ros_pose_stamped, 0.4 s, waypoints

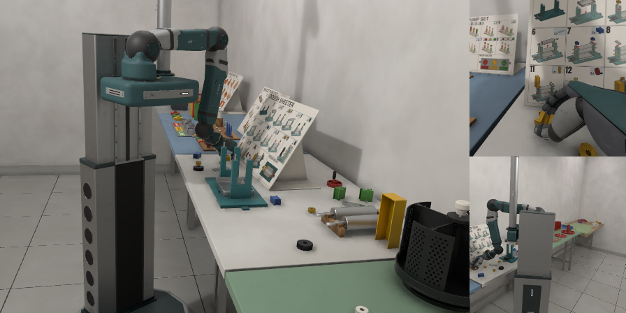R 10 481 871, -51 42 -75, 64 77 0, 30, tips 15 25 124, 21 69 125, 4 70 125. Base. Camera 1358 -874 1389, -67 70 -26, 71 70 6
pose: {position: {x: 0.0103, y: 0.4810, z: 0.8710}, orientation: {x: -0.318, y: -0.880, z: -0.120, w: 0.332}}
gripper: {position: 0.0299}
thumb: {thumb_x: 0.0150, thumb_y: 0.0247, thumb_z: 0.1242}
index: {index_x: 0.0212, index_y: 0.0690, index_z: 0.1251}
middle: {middle_x: 0.0041, middle_y: 0.0701, middle_z: 0.1252}
base: {forward: 0.0000, left: 0.0000, turn_left: 0.000}

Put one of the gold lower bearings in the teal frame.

pose: {position: {x: 0.0111, y: 0.4806, z: 0.8708}, orientation: {x: -0.318, y: -0.880, z: -0.119, w: 0.332}}
gripper: {position: 0.0207}
thumb: {thumb_x: 0.0150, thumb_y: 0.0277, thumb_z: 0.1242}
index: {index_x: 0.0212, index_y: 0.0634, index_z: 0.1252}
middle: {middle_x: 0.0041, middle_y: 0.0628, middle_z: 0.1252}
